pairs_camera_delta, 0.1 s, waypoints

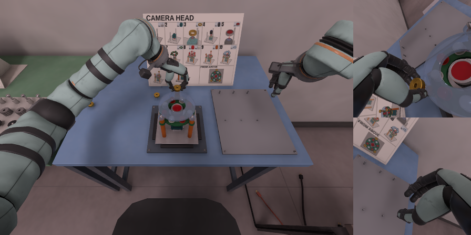R 286 -83 432, 0 57 82, 35 -77 54, 23, tips 13 22 105, 20 57 105, 5 57 105. L 2 -105 513, 0 57 82, -97 19 -13, 17, tips 16 -25 104, 20 -54 105, 4 -53 105. Base. Head 0 48. Camera 509, 0 -58 -82

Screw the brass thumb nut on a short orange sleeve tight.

R: position x=+0 y=+0 z=+0 thumb thumb_x=+0 thumb_y=+0 thumb_z=+0 index index_x=+0 index_y=+1 index_z=+0 middle middle_x=+0 middle_y=+1 middle_z=+0 | L: position x=+0 y=+1 z=-1 rotation rx=+0.0 ry=+0.7 rz=+1.0 grip=-15 thumb thumb_x=-1 thumb_y=-29 thumb_z=-13 index index_x=-2 index_y=+16 index_z=-6 middle middle_x=+0 middle_y=+15 middle_z=-7 | base forward=+0 left=+0 turn_left=+0.0 | head pan=-0.4 tilt=-1.0
